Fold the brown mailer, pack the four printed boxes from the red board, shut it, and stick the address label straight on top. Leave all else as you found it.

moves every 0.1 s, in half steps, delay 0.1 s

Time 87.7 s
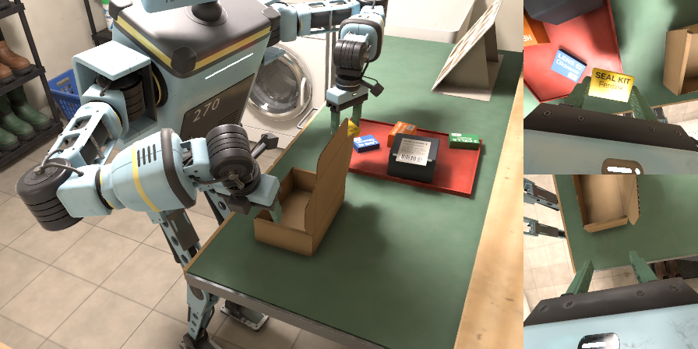C536 R491658435519591538589500455065e406626416 L547681540503600497425500434067e578624611

L451504406488476480500e508502362
L457506402484480482500
L459504401482484486500
L460504399485486490500
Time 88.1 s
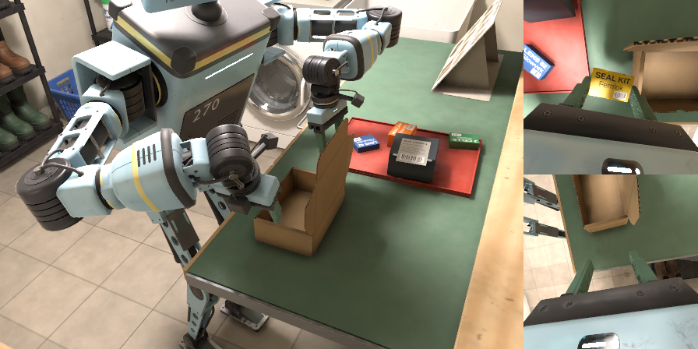C536 R491658435519591538589500455065e406626416 L537682519518598488437502423067e578626582

L460504399491486495500
L462504399494488497500e464504395
L462504399496488500500e455500400
L461504401498488500500e449502405
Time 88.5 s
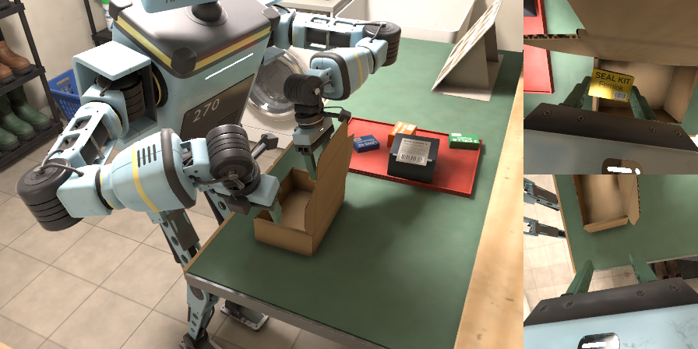C536 R491658435519591538589500455065e406626416 L528683496522597486445500416067e570627558

L461504401500488500500e444504411
L462506399500486502500e438506414
L465504405498488502500
L477502441498492500500
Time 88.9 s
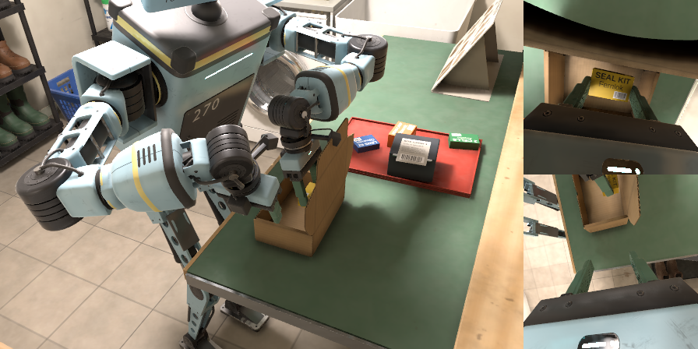C536 R491658435519590538589500455065e406626416 L519684473523597489454500411067e556628539

hold
hold
hold
hold
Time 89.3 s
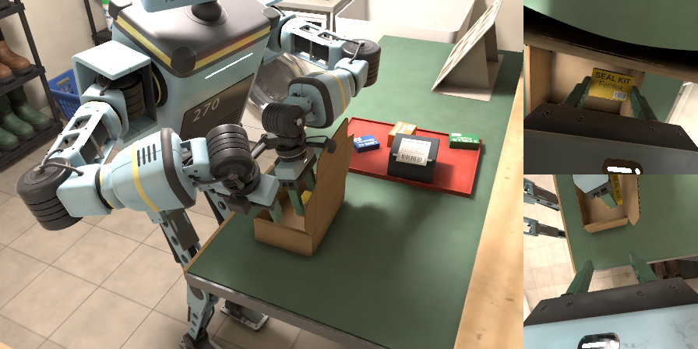C536 R491658436519590538589500455065e406626416 L519684472523597488455500411067e555628538

hold
L502540498500498500500
L506578499
L506584499500498500500
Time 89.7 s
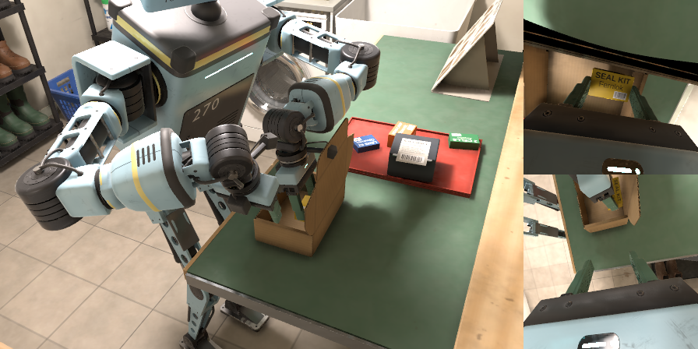C536 R491658435519590538589500455065e406626416 L520693472523597489456500410067e554633538

L504568498e494532501
L502562504e496526500
L506538499
L504512496
